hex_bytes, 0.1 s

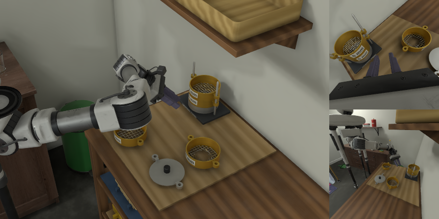R 44 1008 1205, 76 64 -6, -8 0 -100, 28. Camera 1138, 0 65 76, 100 0 0

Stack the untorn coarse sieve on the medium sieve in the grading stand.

7388C17807C9801821BFB
